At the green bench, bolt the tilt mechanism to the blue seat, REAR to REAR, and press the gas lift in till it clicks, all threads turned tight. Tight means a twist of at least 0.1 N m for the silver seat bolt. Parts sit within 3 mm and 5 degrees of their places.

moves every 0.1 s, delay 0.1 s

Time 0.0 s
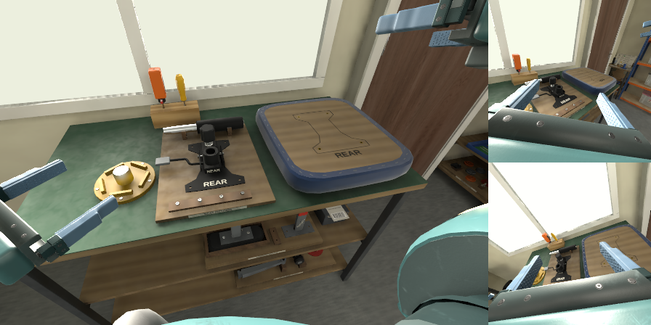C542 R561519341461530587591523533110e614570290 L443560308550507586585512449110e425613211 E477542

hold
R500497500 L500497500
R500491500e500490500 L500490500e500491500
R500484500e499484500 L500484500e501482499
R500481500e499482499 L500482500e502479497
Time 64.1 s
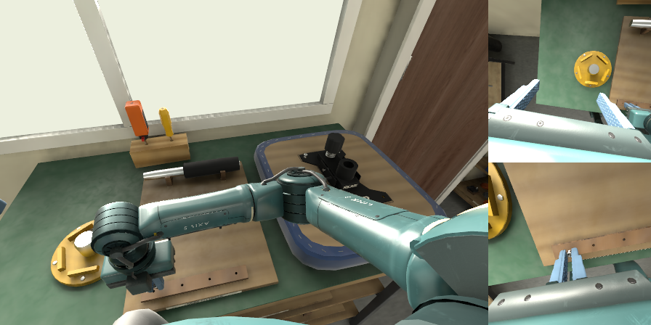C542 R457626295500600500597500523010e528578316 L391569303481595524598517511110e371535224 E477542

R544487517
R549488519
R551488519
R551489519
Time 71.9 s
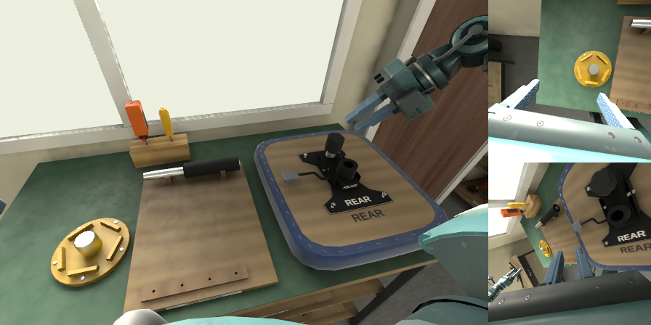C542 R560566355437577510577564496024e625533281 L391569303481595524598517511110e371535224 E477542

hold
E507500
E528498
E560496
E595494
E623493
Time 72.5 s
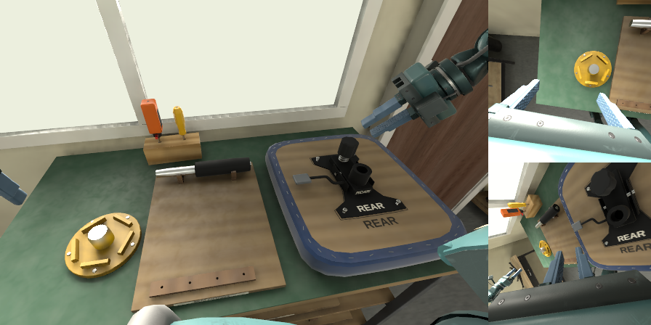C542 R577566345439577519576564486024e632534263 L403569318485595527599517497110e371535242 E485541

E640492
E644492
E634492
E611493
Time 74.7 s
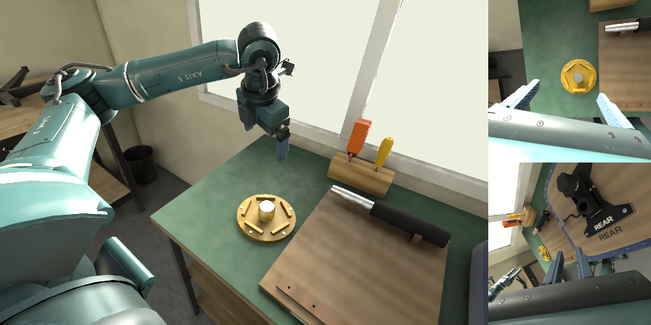C538 R641567238478577560534564431024e609535145 L514570360512595528557517420110e435537340 E538538

B495511430
B495511425
B495512421
B495513418
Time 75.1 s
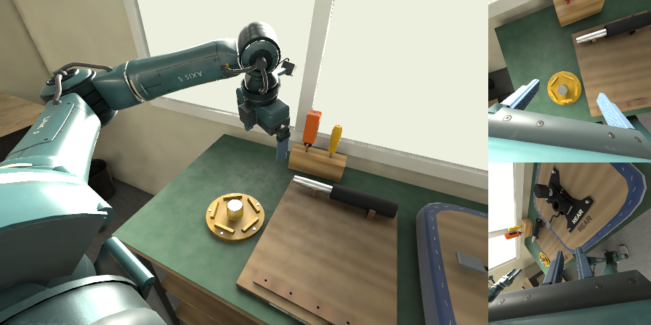C538 R641567238478577560534564431024e609535145 L514570360512595528557517420110e435537340 E538538

B494513417
B494513416
B494513415
B494513414
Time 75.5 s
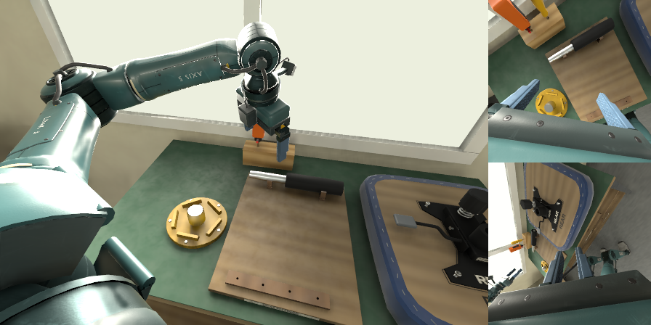C538 R641567238478577560534564431024e609535145 L514570360512595528557517420110e435537340 E538538

B494513416
B495513416
B495513419
B495512422
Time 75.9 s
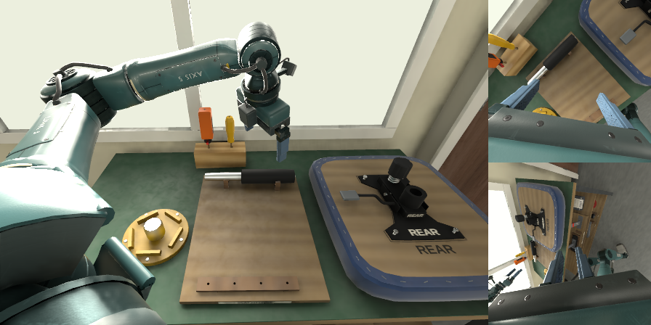C538 R641567238478577560534564431024e609535145 L514570360512595528557517420110e435537340 E538538

B495511426
B495511431
B495510436
B496509443
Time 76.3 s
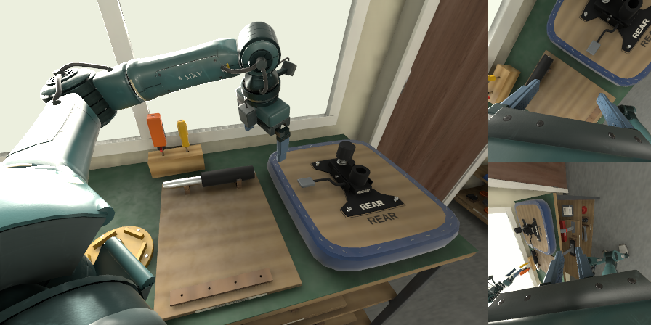C538 R641567238478577560534564431024e609535145 L514570360512595528557517420110e435537340 E538538

B496508449
B497507455
B497505463
B498504470
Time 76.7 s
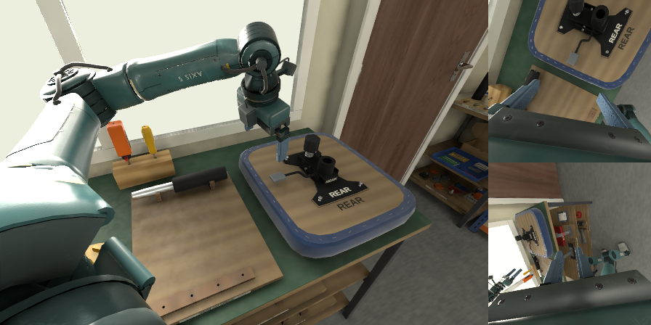C538 R641567238478577560534564431024e609535145 L514570360512595528557517420110e435537340 E538538

B498503478
B499502486
hold
hold
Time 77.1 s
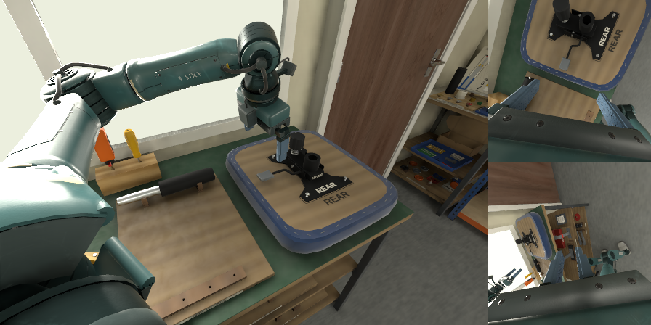C538 R641567238478577560534564431024e609535145 L514570360512595528557517420110e435537340 E538538

hold
L494500502500500500460
L487500504499500501500
L476500507498500501500
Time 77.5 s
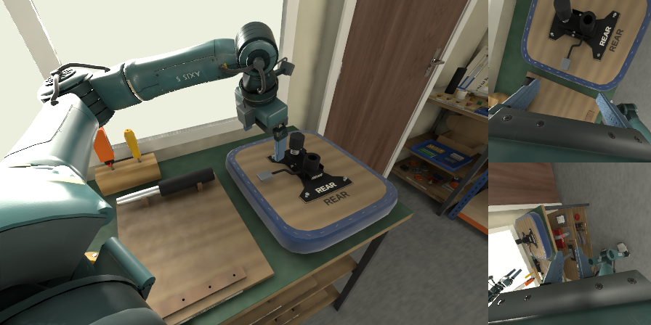C538 R641567238478577560534564431024e609535145 L511570361512595528557517419098e433537339 E538538

L466500510497499502500
L456501513497499502500
L451501515497499502500
L448501515496499502500
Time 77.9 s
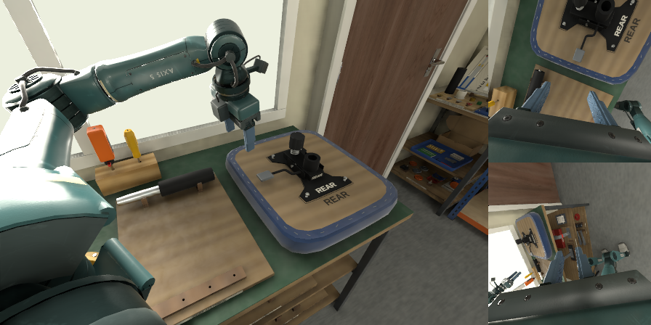C538 R641567238478577560534564431024e609535145 L497570365509596525557515419070e424537335 E538538

L448500516496500503500
L448500516496500503500
L448500516497499503500
L447501515496499503500
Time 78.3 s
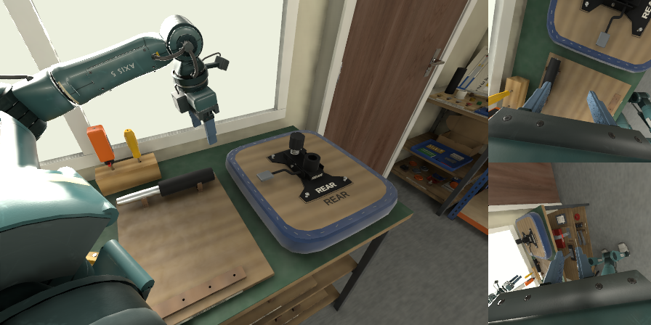C538 R641567238478577560534564431024e609535145 L472570373505598519557512419070e409538324 E538538

L448501515496499503500
L448500516497499503500
L449500516497499503500
L448500516496499503500
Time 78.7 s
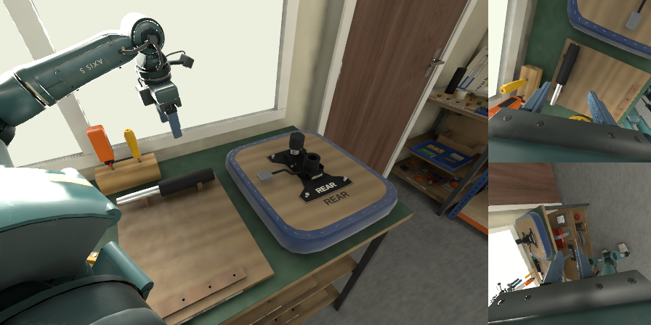C538 R641567238478577560534564431024e609535145 L453571379502599514558511419070e404538319 E538538

L448501516496499502500
L449501516497499502500
L448500515497499503500
L448500516497500503500
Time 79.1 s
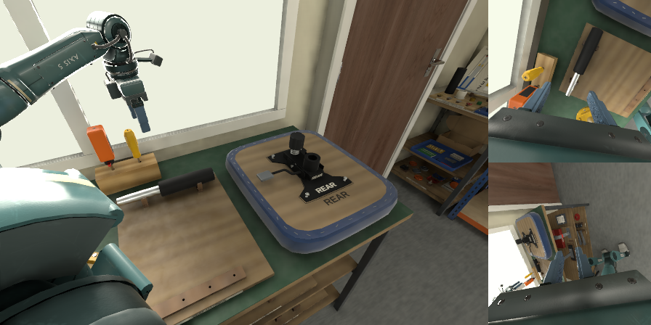C538 R641567238478577560534564431024e609535145 L428571386498600508559508420070e401538316 E538538

L449500516497500503500
L450501516497499503500
L453503515497499502500
L458505514497500500500
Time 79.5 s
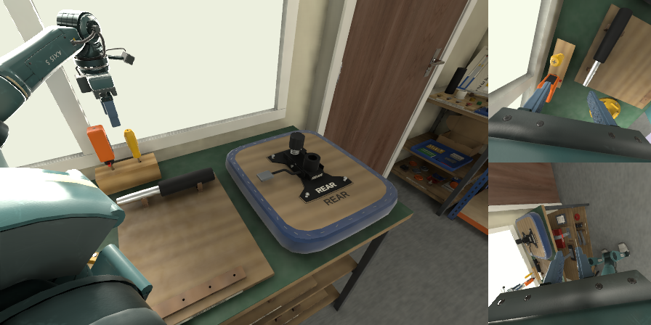C538 R641567238478577560534564431024e609535145 L410571392495600504559506420070e402538318 E538538

L464507512498500499500
L471509510499500498500
L477508508500500497500
L485506507500500498500
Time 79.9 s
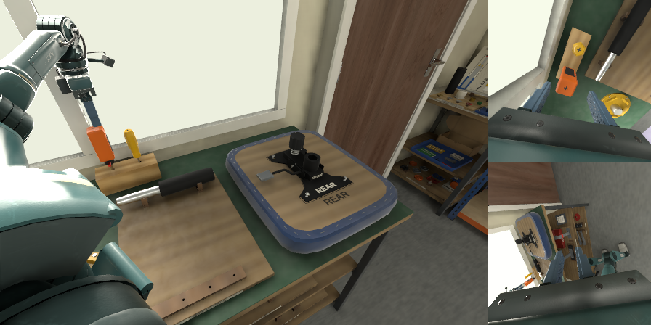C538 R641567238478577560534564431024e609535145 L394575396499600500559501420070e409538325 E538538

L491504504500500499500
L496502502
hold
hold
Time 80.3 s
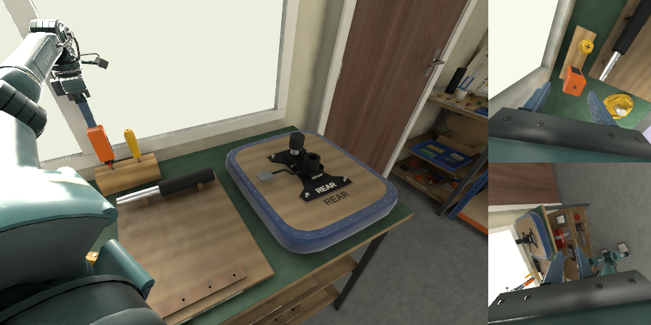C538 R641567238478577560534564431024e609535145 L392576397500600500559500419070e412537327 E538538

hold
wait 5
L501500501
hold
hold
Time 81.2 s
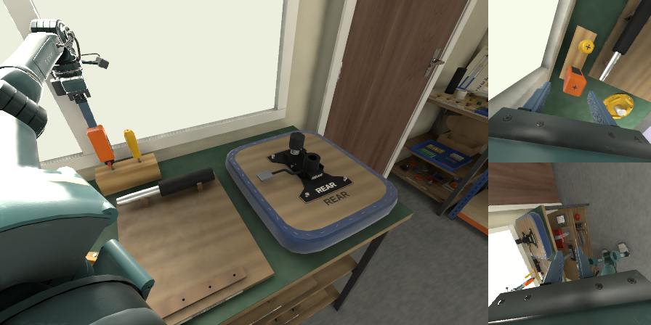C538 R641567238478577560534564431024e609535145 L392576398500600500559500420070e412537327 E538538

hold
L501503499500501500490
L501507498500503500500
L502513497500504500500
L503518496500505500500
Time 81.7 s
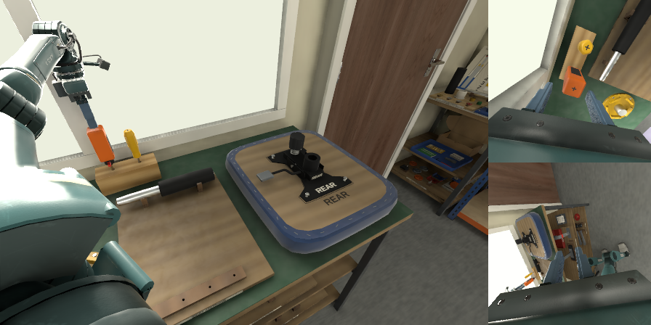C538 R641567238478577560534564431024e609535145 L392577397500600500558500418060e411538326 E538538

L503524496499505500500
L502527497500505499500
L501529499
L500528499500501500500
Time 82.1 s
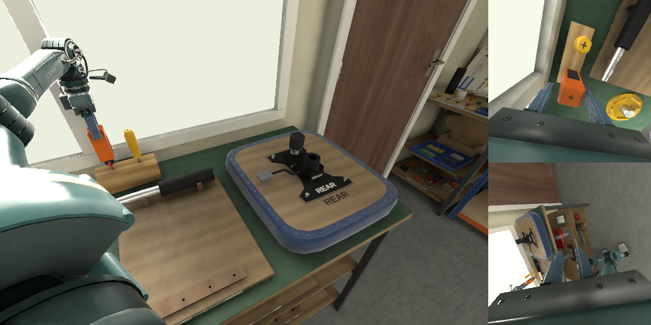C538 R641567238478577560534564431024e609535145 L393587396500600500552500414060e407540323 E538538

L501524500
L501518500
L500512500
L499506500
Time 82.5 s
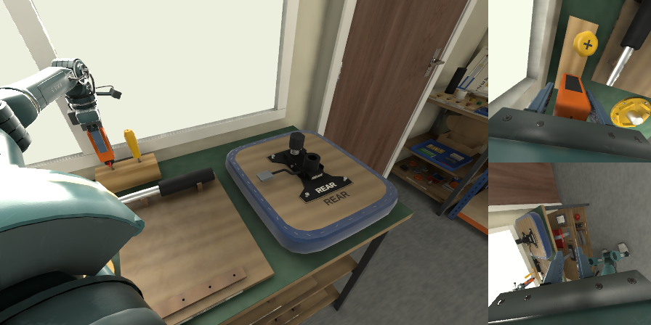C538 R641567238478577560534564431024e609535145 L393598396499600500551500414060e406542322 E538538

L500503500
hold
hold
hold
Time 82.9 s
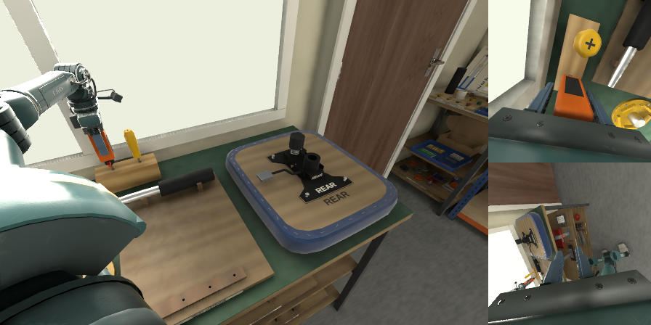C538 R641567238478577560534564431024e609535145 L393599396500600500551500414060e406542322 E538538

L500499500500500500460
L500499500500500500460
L500500500500500500460
L500500500500500500460
L500500500500500500490
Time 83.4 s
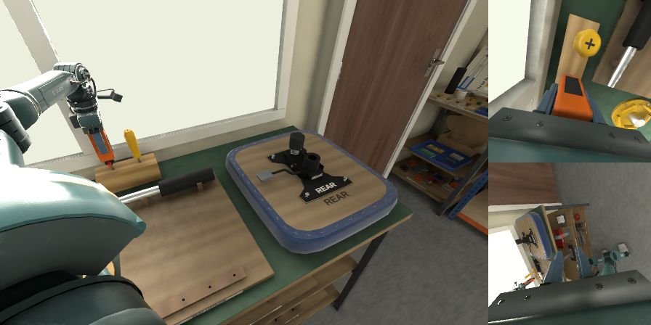C538 R641567238478577560534564431024e609535145 L393599396499600500551500414042e406542322 E538538

L500500499500500500490
L500500499500500499490
hold
hold
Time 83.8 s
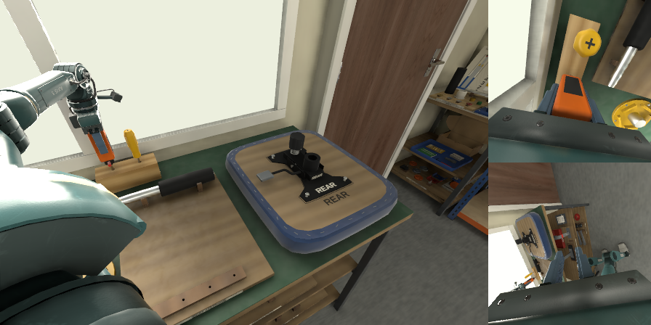C538 R641567238478577560534564431024e609535145 L393599396500600500551500414042e406542322 E538538

hold
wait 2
L501496500
L501491500
L500481500
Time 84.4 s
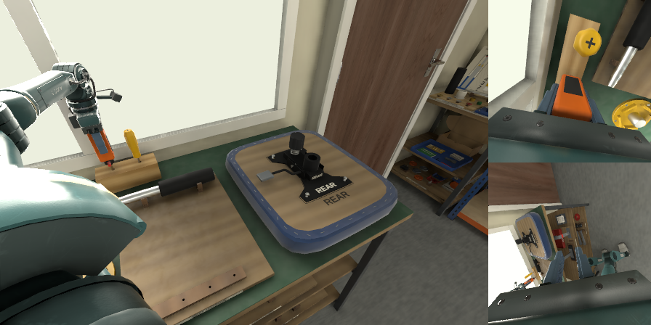C538 R641567238478577560534564431024e609535145 L393598396500600500551500414042e406542322 E538538

L500473500500500500500
L501465500
L501462500
L502462498500498500500
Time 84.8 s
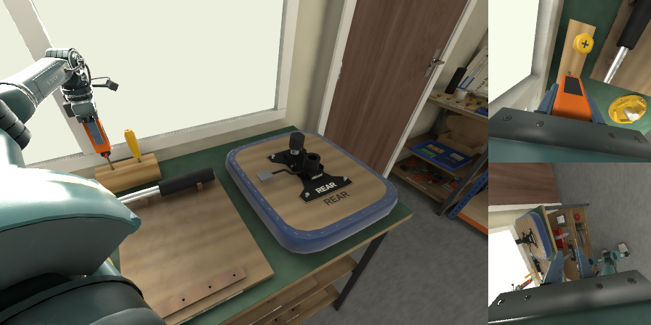C538 R641567238478577560534564431024e609535145 L393586396500600500551500414042e407540323 E538538

L505466496500496500500
L509471492500493500500
L513474488500489500500
L516479485500485501500
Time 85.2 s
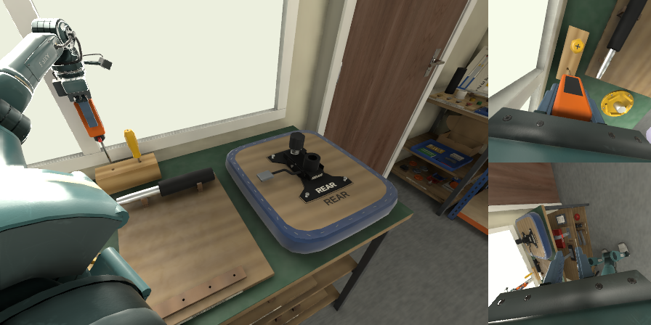C538 R641567238478577560534564431024e609535145 L395574394500600500556500417042e407538322 E538538

L519483484500483501500
L521488485499482500500
L523491487499482499500
L525495490500482500500
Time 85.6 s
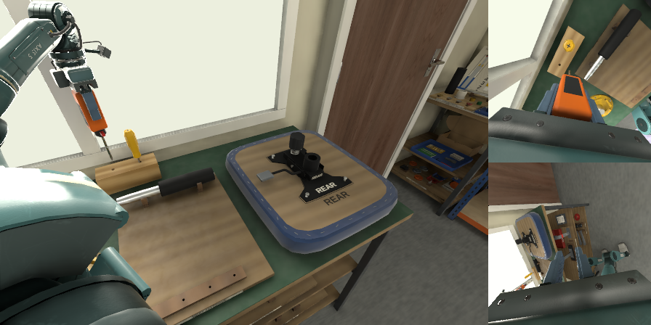C538 R641567238478577560534564431024e609535145 L404567387499600499576500435042e401537317 E538538

L526497492500482500500
L526499492500481500500
L526499493500481500500
L526499493500482500500
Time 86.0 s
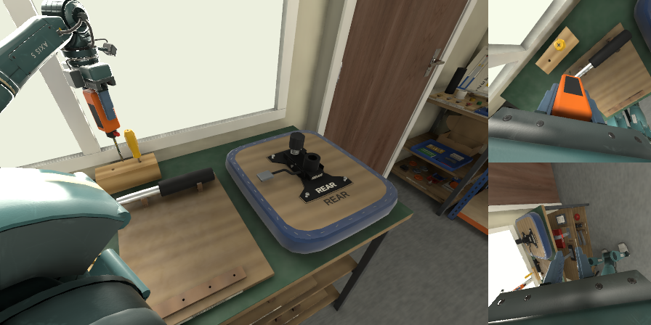C538 R641567238478577560534564431024e609535145 L415566384499600499590500457042e400537315 E538538

L527499493500482500500
L527499493500481500500
L526499493499481500500
L526499493499481500500
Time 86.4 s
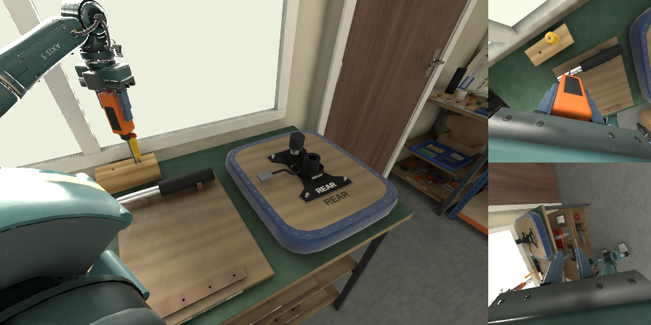C538 R641567238478577560534564431024e609535145 L426566381500600499599500483042e401538316 E538538

L527499493500482500500
L527499493500482501500
L526498494500482500500
L524499494500483500500
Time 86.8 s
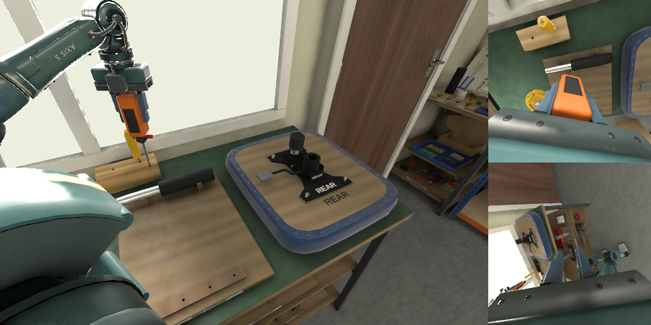C538 R641567238478577560534564431024e609535145 L436566378500600499600501506042e402538318 E538538

L520499495500485500500
L514499496500490500500
L509499498500494500500
L504499499500497500500
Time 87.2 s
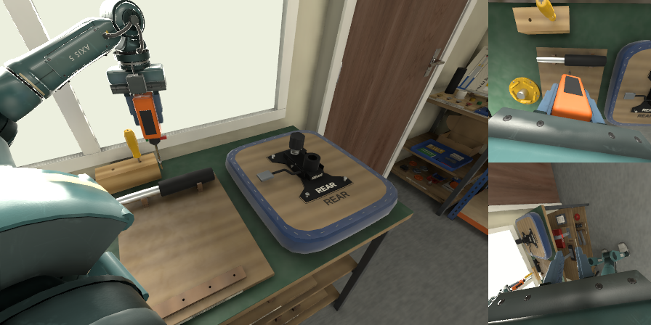C538 R641567238478577560534564431024e609535145 L445566376500600499596500527042e404538320 E538538

hold
hold
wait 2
B504499497
B514495491
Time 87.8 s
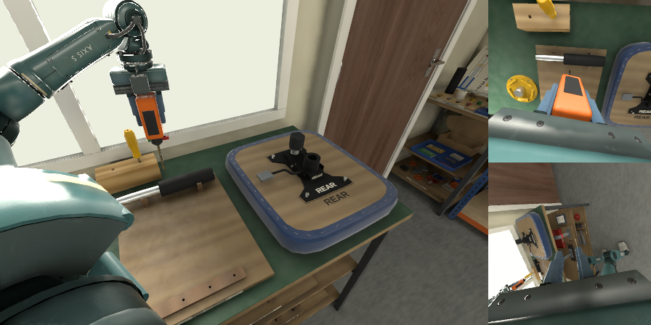C538 R641567238478577560534564431024e609535145 L445566376500600499596500529042e405538320 E538538

B528489483
B542484475
B551481469
B555479467
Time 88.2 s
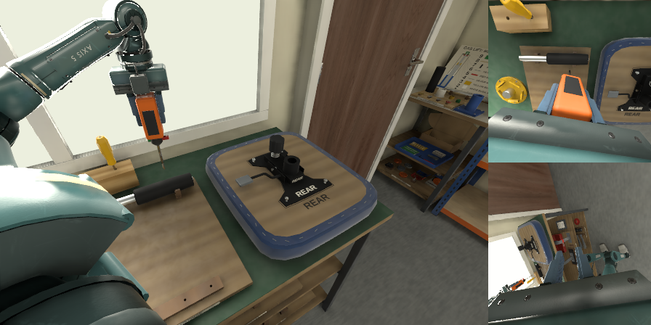C538 R641567238478577560534564431024e609535145 L445566376500600499596500529042e405538320 E538538

B553479469
L500498499 B546482473
B534487479
B519493488
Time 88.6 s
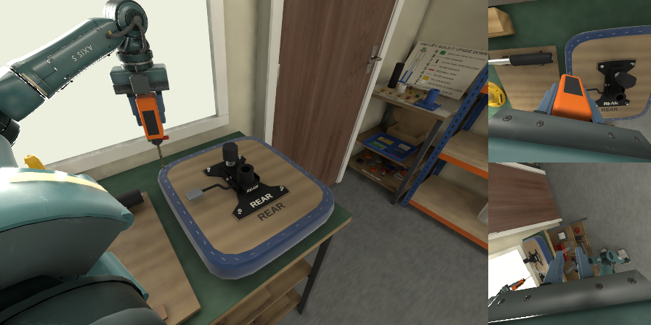C539 R641568238478577560534564431024e608535144 L445566376500600498596501529042e404538320 E538538

hold
hold
hold
hold
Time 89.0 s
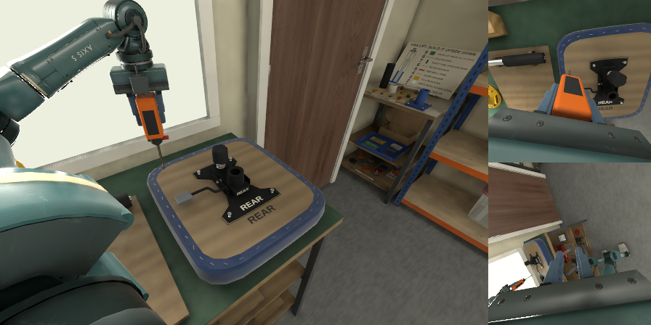C538 R641567238478577560534564431024e609535145 L445566376500600499596500529042e405538321 E538538

hold
hold
hold
hold
L504500502
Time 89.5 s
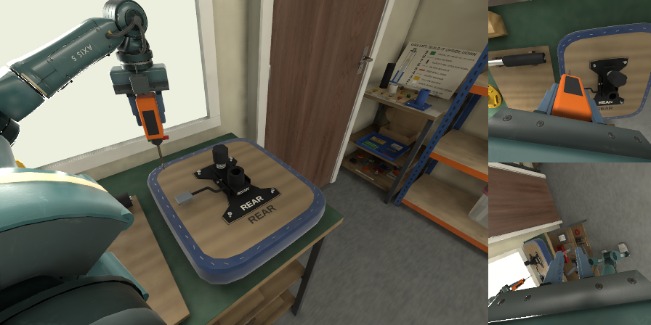C538 R641567238478577560534564431024e609535145 L445566376500600499596500529042e405538320 E538538

L510501506
L519503512
L528505517
L535507521
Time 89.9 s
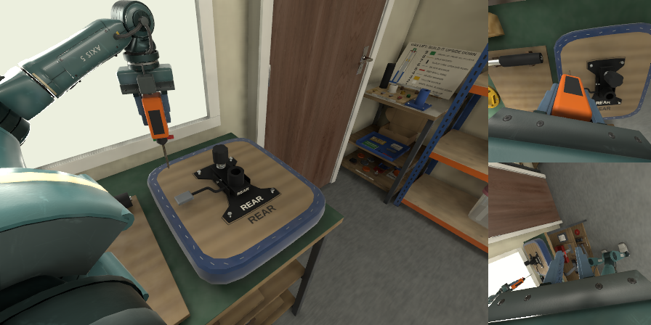C538 R641567238478577560534564431024e609535145 L451567380500600498596500529042e411540326 E538538

L536509523
L530511519
L522511513
L511509506
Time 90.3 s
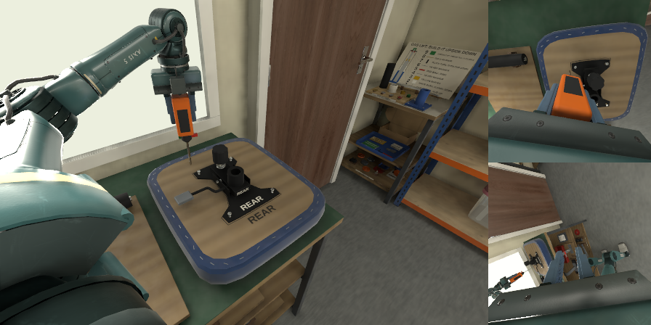C538 R641567238478577560534564431024e609535144 L463571387500600498596501529042e420542333 E538538

L504505502
L500502500
L500500500
hold
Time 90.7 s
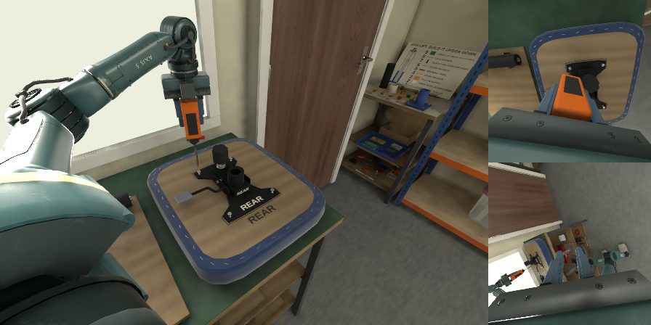C538 R641567238478577560534564431024e609535145 L466574389500600499596500529042e422543334 E538538

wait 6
L499498499
hold
hold
L500499499
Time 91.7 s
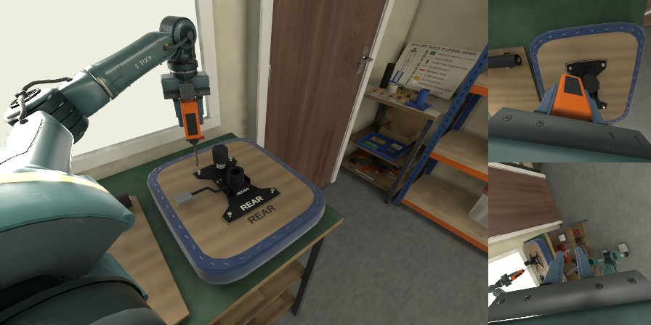C538 R641567238478577560534564431024e609535145 L466574389500600498596500529042e422543334 E538538

hold
hold
L500501500
L500503501
L500505501
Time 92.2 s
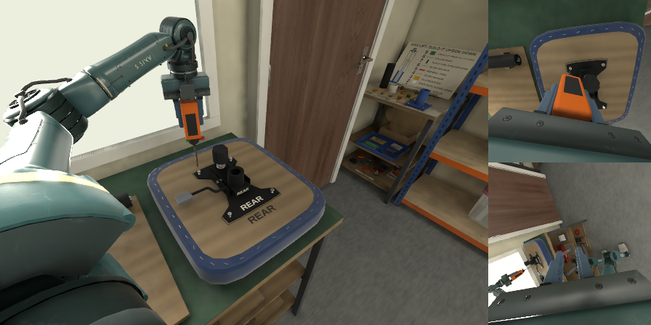C538 R641567238478577560534564431024e609535145 L466575389500600498596500529042e422543334 E538538

L501506502
L501507501
L500506501
L500503500
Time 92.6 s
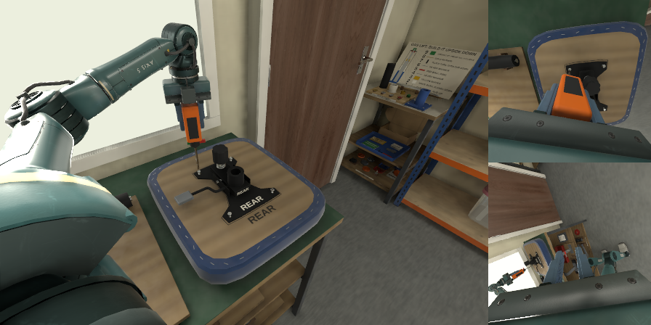C538 R641567238478577560534564431024e609535145 L466578390500600498596500529042e422544334 E538538

L500501500
hold
hold
hold
L500501500
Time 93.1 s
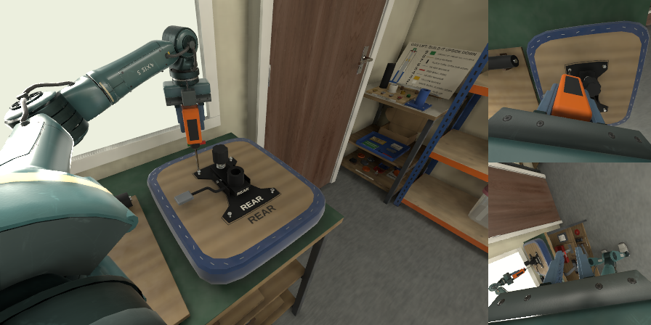C538 R641567238478577560534564431024e609535145 L466578390500600498596500529042e422544334 E538538

L500503500
L500505499
L499506499
L499508500
